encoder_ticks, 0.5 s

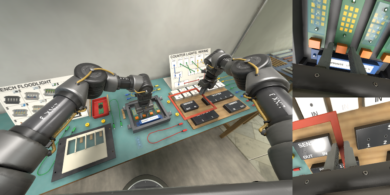R joints 92 23 -133 35 -64 35 -88, 665 -444 975, 0 0 -100, 30 -95 0, 13. L joints 87 -8 -117 68 -64 7 5, 535 -10 907, 0 0 -100, 30 -96 0, 33. Torso joints 837. Base. Camera 129 -4 1532, 67 -3 -74, -5 -100 0
3093,2315,532,2446,1321,2441,1043,13,3037,1961,717,2818,1319,2127,2103,33,837,0,0,2048

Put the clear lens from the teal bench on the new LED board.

3095,2315,532,2447,1319,2443,1043,0,3097,1981,734,2898,1302,2149,2152,33,837,0,0,2048
